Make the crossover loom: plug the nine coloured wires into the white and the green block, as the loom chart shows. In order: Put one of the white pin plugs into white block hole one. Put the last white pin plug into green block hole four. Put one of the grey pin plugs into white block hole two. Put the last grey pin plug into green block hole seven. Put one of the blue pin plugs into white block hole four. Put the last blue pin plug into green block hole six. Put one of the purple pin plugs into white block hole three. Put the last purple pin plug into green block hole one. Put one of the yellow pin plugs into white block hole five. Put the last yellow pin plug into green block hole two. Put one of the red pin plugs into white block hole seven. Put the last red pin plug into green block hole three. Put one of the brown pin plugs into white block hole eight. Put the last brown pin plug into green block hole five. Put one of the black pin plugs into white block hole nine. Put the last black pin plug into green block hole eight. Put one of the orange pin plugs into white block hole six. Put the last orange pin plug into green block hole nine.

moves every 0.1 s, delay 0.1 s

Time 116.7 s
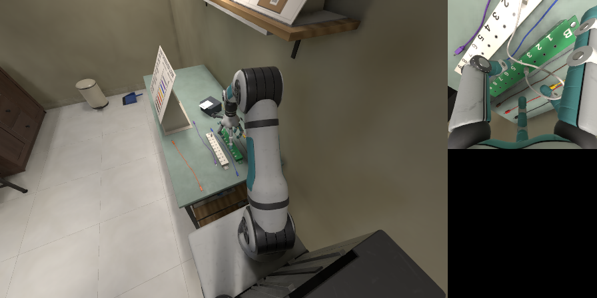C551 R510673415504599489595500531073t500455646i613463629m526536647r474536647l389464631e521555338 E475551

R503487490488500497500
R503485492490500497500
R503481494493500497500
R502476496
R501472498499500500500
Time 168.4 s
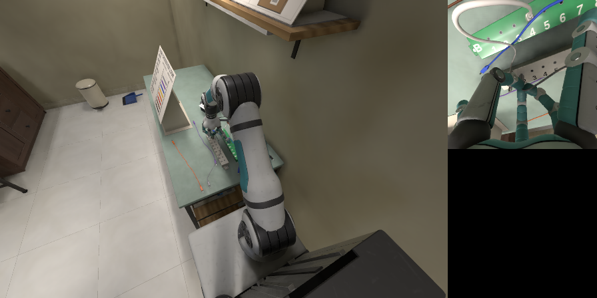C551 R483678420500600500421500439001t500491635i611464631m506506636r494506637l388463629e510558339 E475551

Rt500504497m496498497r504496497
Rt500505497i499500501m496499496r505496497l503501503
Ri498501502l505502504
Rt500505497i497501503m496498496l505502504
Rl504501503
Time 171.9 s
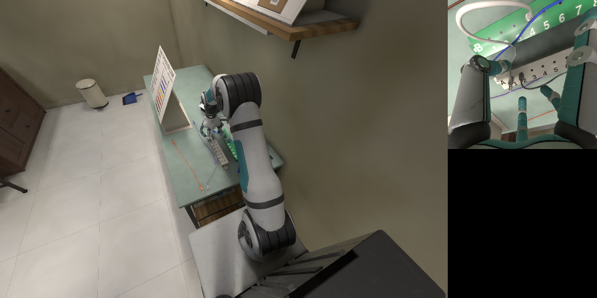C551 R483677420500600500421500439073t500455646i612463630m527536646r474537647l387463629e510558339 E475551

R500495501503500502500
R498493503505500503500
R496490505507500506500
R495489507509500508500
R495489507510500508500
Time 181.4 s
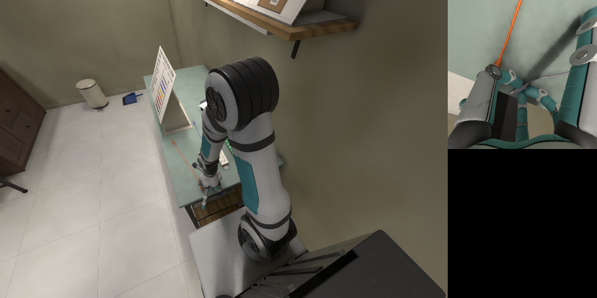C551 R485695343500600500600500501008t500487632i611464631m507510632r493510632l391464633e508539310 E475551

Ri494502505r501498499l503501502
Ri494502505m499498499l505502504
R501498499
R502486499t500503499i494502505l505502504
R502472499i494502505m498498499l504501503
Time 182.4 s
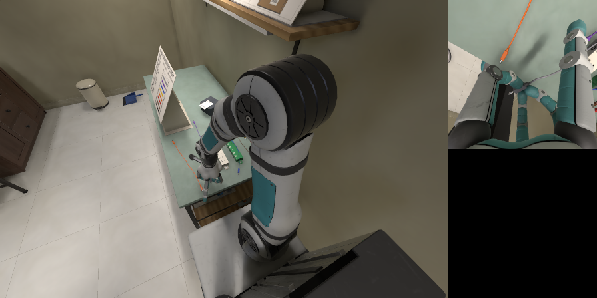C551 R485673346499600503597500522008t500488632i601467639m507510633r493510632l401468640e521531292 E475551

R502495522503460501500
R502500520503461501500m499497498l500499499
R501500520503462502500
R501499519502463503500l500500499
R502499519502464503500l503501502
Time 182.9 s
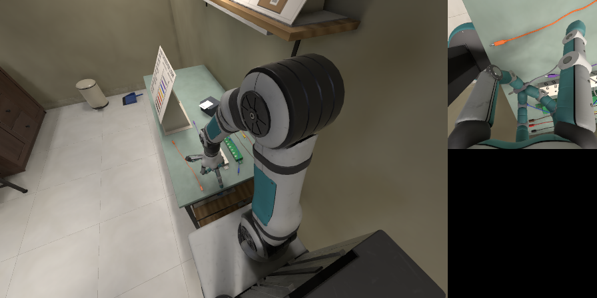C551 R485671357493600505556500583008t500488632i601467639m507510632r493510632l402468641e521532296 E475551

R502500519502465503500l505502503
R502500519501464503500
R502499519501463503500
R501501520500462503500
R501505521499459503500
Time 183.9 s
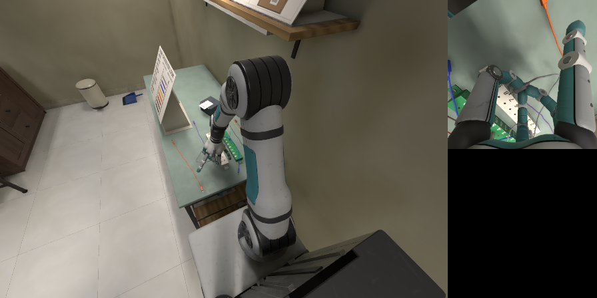C551 R485683375484598489444500583008t500488632i601467639m507510632r493510632l407470643e515543322 E475551

R501507499
hold
hold
R502505500501500499500
R502510501502500498500t500502499i502500499m498498498r501498499l499500499
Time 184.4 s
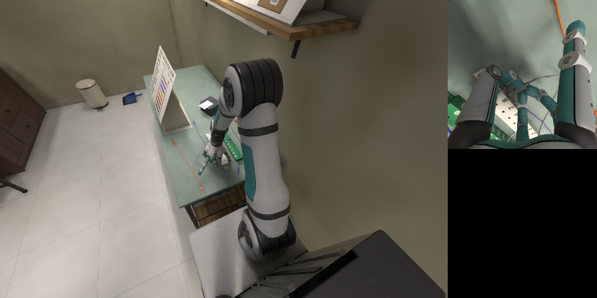C551 R485687376484598490444499583008t500488632i601467639m507510632r493510632l407470643e514545324 E475551

R503509502501500498500i502499498l497499498
R505506502501500499500t500501499i503499497m498499498r501499499l495499498
R506504502501500499500l493499497
R506500502501500499500i500501500m499499499l494499497
R505496501503500496500i499501501l496499497
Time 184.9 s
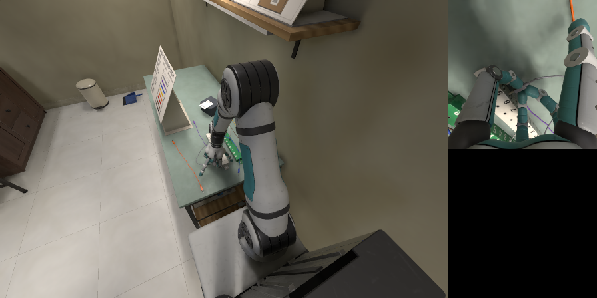C551 R487690377490599493444500583008t500488632i603466637m507510632r493510633l401467640e514545325 E475551

R504493501506500493500i499500500l496499497
R504492501506500492500i501499499r500499499
R505493502506500491500l497500498
R506494503507500490500i502499499
R507495503507500490500l496499497
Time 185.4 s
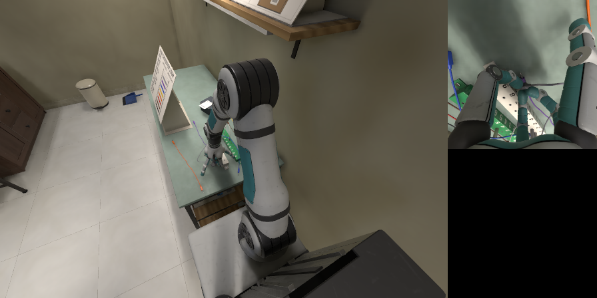C551 R490687379504600503444500583009t500488632i604466637m507510632r493510633l398467638e511543320 E475551

R506496502506500491500
R506497503506500491500i501500500
R506497504506500491500
R506498503506500492500i501500499l499500499
Ri502500498
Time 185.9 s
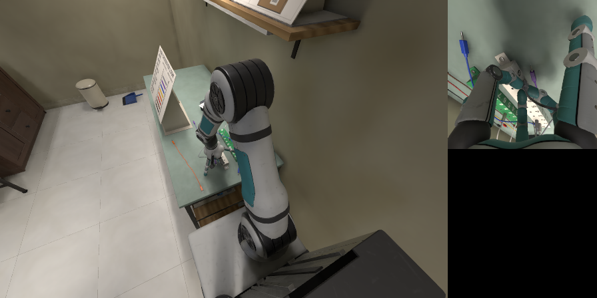C551 R493685381521597515444500583008t500488632i605466636m507510632r493510632l396466636e508543318 E475551

Ri502500499
Ri499500500
Ri499500501
hold
hold
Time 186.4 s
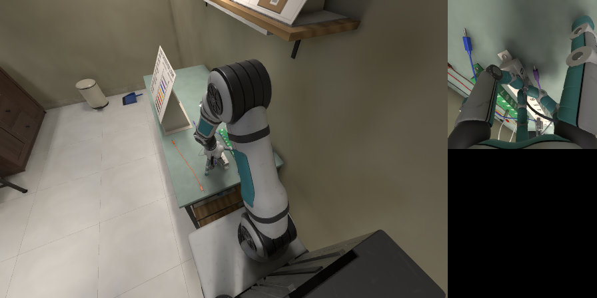C551 R494685381524596517444499583008t500488632i606466635m507510632r493510632l395466635e508543318 E475551

hold
R501500499i501500499
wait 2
Ri499500500
hold
R500496499t500502499m498497498r502498498
R497490497t500505496i497501502m496495496r504495496l503501502
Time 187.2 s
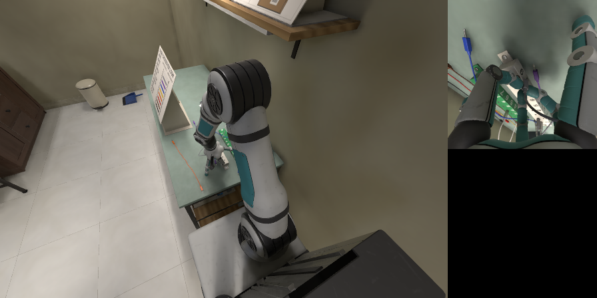C551 R494686381524596517444499583008t500488632i605466635m507510632r493510632l395466635e508543318 E475551

R499478498499501501500t500508494i496501503m495493494r505494494l505501504
R506464503497503504500i495502504l506502504
R514453509494506509500i494502504r503497498l507502504
R519446514492508513500t500507495i494502504m495491493l507502504
R521446517493515514500i493502504l506502503
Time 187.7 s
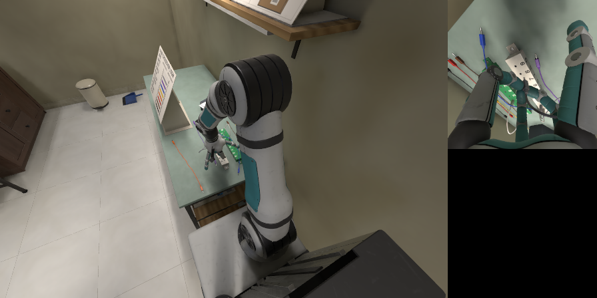C551 R496668383515598509449500586003t500490631i599468640m506511632r495504628l402468640e518536308 E475551

R520453517495525513500i493502504r503499499l505501503
R517467514497533509500i493502503l504501503
R513485509498540504500t500507495i495502502m494490493l504501502
R509496507499545501500
R508499507500546500500
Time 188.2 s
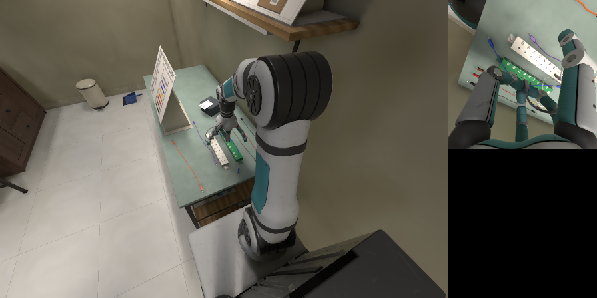C551 R504650390500600500507500600002t500490632i589471644m506511633r496503628l410470644e524534306 E475551

R509499506500545500500
R510500505500545500500
R513511508501541500500m495490491l500500501
R517530511501534501500
R519544512501526502500t500509493m495490493r503498498
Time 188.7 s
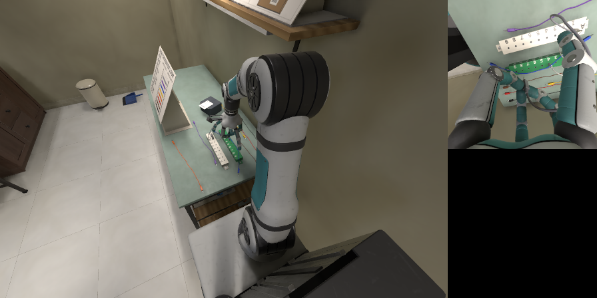C551 R510654395499600501578500562002t500490632i589471645m506511633r496503629l410470645e525537312 E475551

R520549512501517502500
R516542509501509502500
R510530505501504501500
R505516501502502500500
R501506499t500508494i500500501m495491493r503499498l499500499
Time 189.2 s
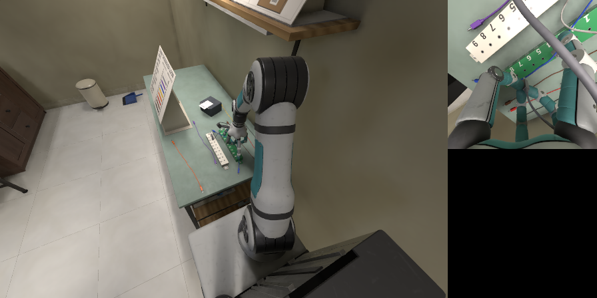C551 R518676399497600501591503541002t500490632i589471645m506511634r495503629l411471645e526543324 E475551

Rt500506495m496492494r502500499
Rl500500499
Rl501500500
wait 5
R500499500
hold
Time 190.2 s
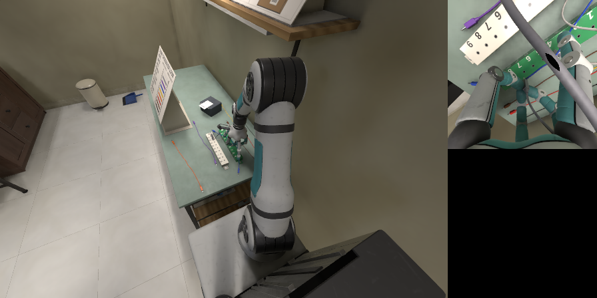C551 R518677399497600503591502541002t500490632i589471645m506511634r495504629l411471645e526543325 E475551

hold
hold
R497506499503500498500
R495512499506500496500
R497512499
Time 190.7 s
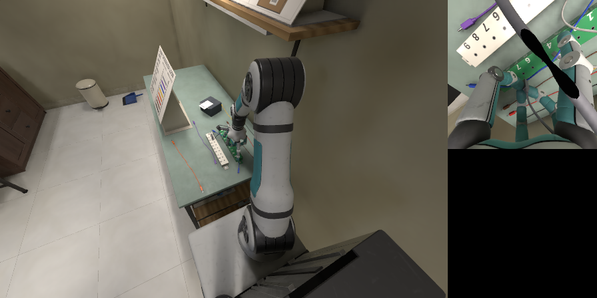C551 R516680400500600507591497541002t500490632i589471645m506511634r495504629l411471645e524544325 E475551

R501507499502501499500
R504505499
R504504499
R503504499
R501504499
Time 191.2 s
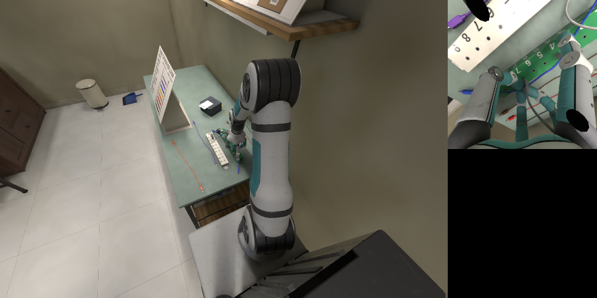C551 R517683400501600508591496540002t500490632i589471645m506511634r495504629l411471645e524545327 E475551

R500505499
R500506500t500507495
Rt500508494m496491493r503499498
Rm495490492r504498498
R501501499t500509494m495489492
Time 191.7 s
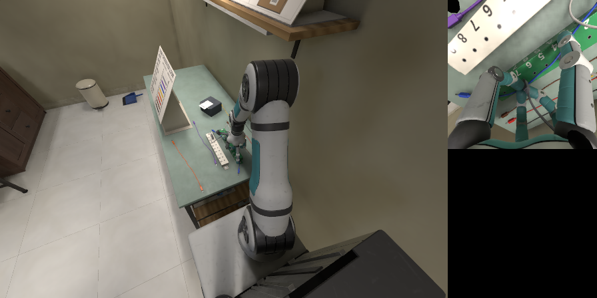C551 R517685400501600508591496540002t500491632i589471645m505511634r495504629l411471645e524546328 E475551

hold
hold
R501503499
R501504499
hold
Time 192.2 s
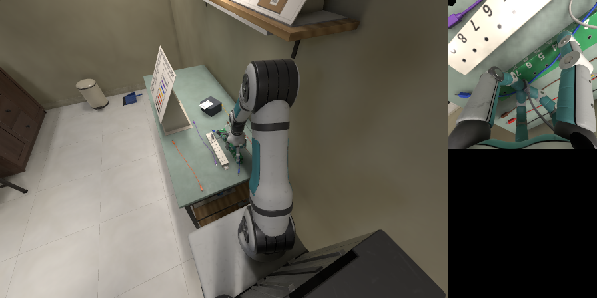C551 R517685400501600509591496540002t500491632i589471645m505512634r495503629l411471645e524546328 E475551

R501503500
hold
hold
Rt500506495m497491494r503498498
Rt500503498m499496498r501499499
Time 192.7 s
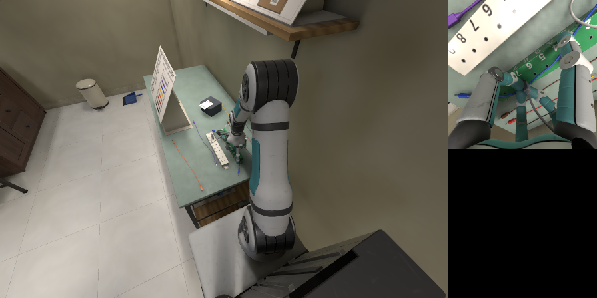C551 R517685400501600509591496540002t500491632i589471645m505512634r495503629l411471645e524546329 E475551

Rt500499500m500501500r500501500
hold
Rt500499500m501501500r499501500
Rt500499500m501501500r499501500
Rt500497500m502502500r498503501
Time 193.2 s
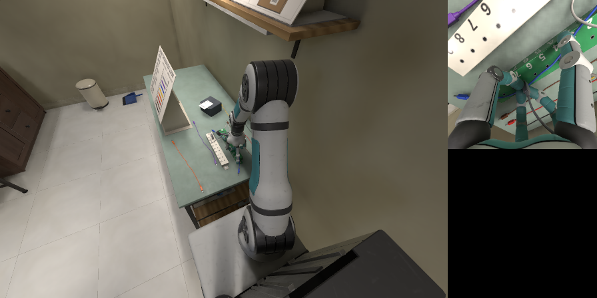C551 R517686400501600508591496540005t500489632i589471645m506513634r494504629l411471645e524546329 E475551

Rt500493500i507498496m503503500r496507502l493498497
Rt500494500i513496492m503501499r497507502l485495491
Rt500497500i516495490m503500499r498506502l484495490
R500498499i513496491m502499499r499504502l486496490
R500492500498499501500i510496492l491497493
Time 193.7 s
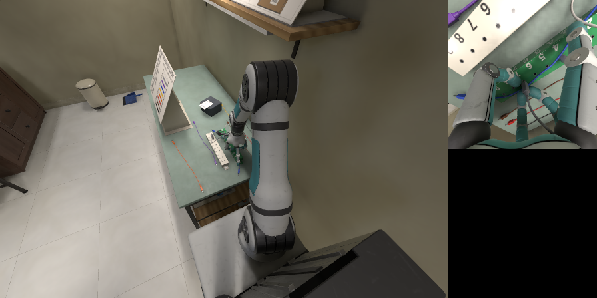C551 R517686400501600508591496540017t500483632i605466636m510514633r491512631l395466635e524546328 E475551

R499485502495499501500i508497494l493498494
R499483503495500500500
R499484503495500500500
R500490502i501500499
hold
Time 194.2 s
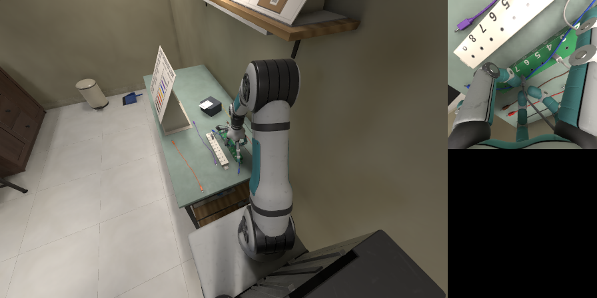C551 R517679401500600500591500541017t500483632i612464630m510514633r491513632l388464630e525546328 E475551

hold
Rt500503500m498497500r501498500
Rt500504500m497496500r503496500
Rt500504500m497496500
Rt500504500m497496499r503496500
Rt500504500m497495499r503496500
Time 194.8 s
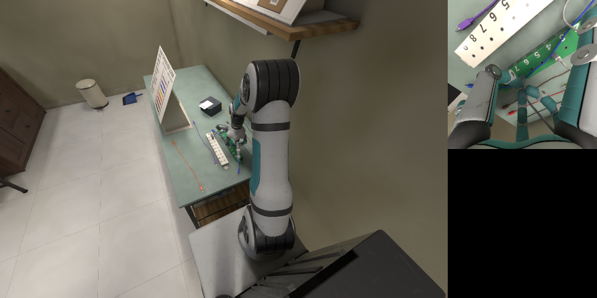C551 R517679401500600500591500541008t500488632i612464629m507510633r493509633l388464629e525546328 E475551

Rt500504501m497496500r503496500
Rt500505501m496496500r504496501
Rt500505500m495495501r505495501
Rt500505499m495494500r505495500
Rt500505499m494494499r503499499
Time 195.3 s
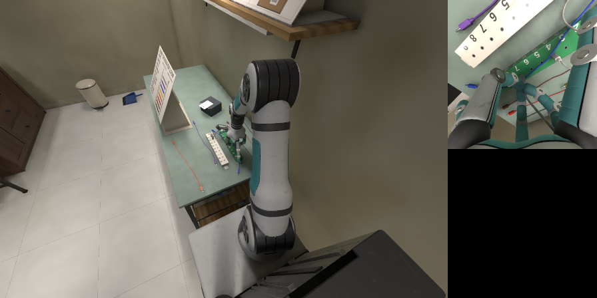C551 R517679401500600501591500541000t500492635i612464629m506505636r494505636l388464629e525546328 E475551

R501500499t500503497m496497497r504498498
Rt500505496i496501503m495496496r505496497l502501502
Ri495501505l504501503
R500502499t500507494m494494495r507494496l504501504
R500504499t500508493i495502504r507494495l503501503
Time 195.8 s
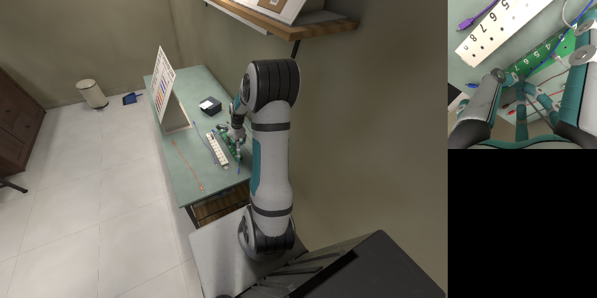C551 R517679401500600501591500541000t500492635i609464633m506504636r495504636l391464632e525546328 E475551

R501507499i499501501m493494494l504501503
R501509499t500509493l504501503
R501511498t500510492m492493493r508493494l503501503
R501513497i502499498l502501502
R501514497t500511492r508493493l503501502
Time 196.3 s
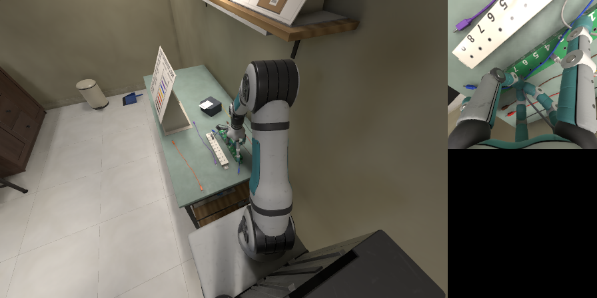C551 R516680402500600502591499541000t500492634i606466636m506504636r494504636l395466636e524546329 E475551

R500514497l500500499
Rt500512491i502499498m491492492r509492492l501500500
Ri502499498l501501501
hold
Rt500513490m490490491r510490491l502501502
hold
R500509499t500512491i503499498m491492492r509492492
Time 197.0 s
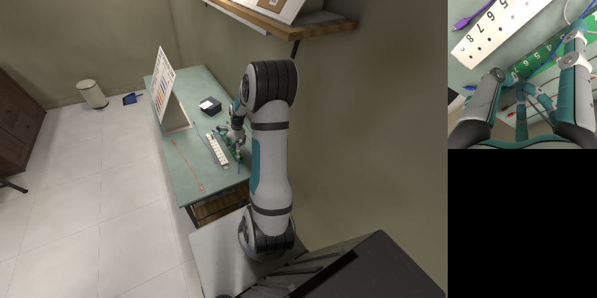C551 R516681402500600501591499541000t500492634i602467638m506504636r494504635l399467638e524546330 E475551

R500507499t500499501i506498495m500504502r500504502l497499497
R500504499t500476510m513521509r487522509l491497493
R500501499t500467512i505498495m517528511r483528511l489496491
R501497499t500469509i506498494m519528508r481528509
R501494498m512517503
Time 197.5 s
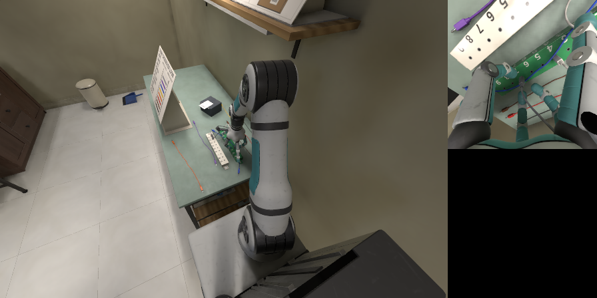C551 R517681401500600500591500541056t500462646i609464632m521528646r479529646l389464631e524546328 E475551

R501495498m506508501r494508501
R500496499
R500496500
R501496500
R501496500
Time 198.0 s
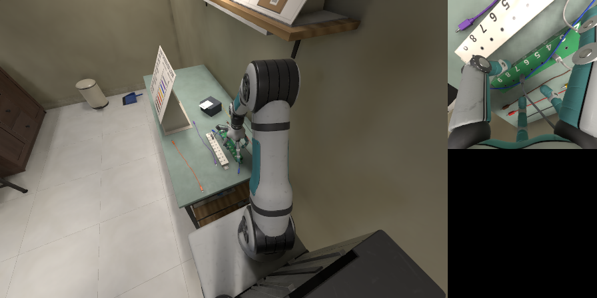C551 R517679401500600500591500541073t500455646i612463629m526536647r474537647l388464630e525546327 E475551

R501496499
R500496499
R500496499
R501495499499500500500
R502493497497500499500
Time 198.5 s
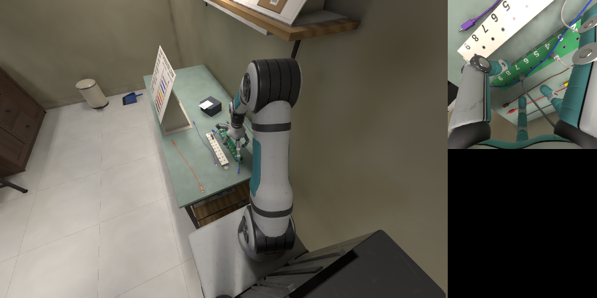C551 R517677401500600500591500541074t500455646i613463629m526536647r474537647l388464630e525545326 E475551

R503491495494500498500
R504489492491500496500
R504488491490500495500
R504488490489500495500
R504487491489500495500
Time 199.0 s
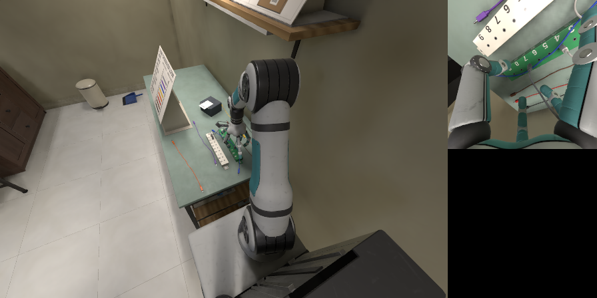C551 R519671396507598484591500541074t500455646i613463629m526536647r474537647l388464630e524546328 E475551

R504486492490500496500
R503483493492500497500
R502477496
R501473499
R501471499
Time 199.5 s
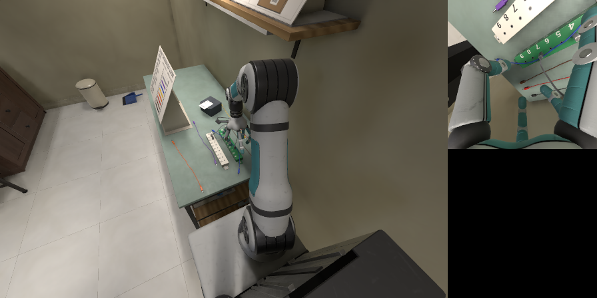C551 R520660394512596473591500541074t500455646i613463629m526536647r474537647l388464630e524544326 E475551

R501473499
R501476500
R500483500
R500491499
hold
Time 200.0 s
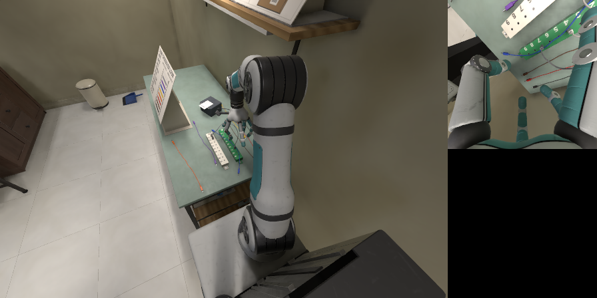C551 R520649394512596473591500541074t500455646i613463629m526536647r474537647l388464630e524542321 E475551

hold
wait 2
R501502492502507501500t500502498m498498497r502497497
R501505483504515502500t500506494m496495493r504494493
R501507473506522503500t500509491m495492490r505492490
R500509465508529504500t500510489m494492489r506492489
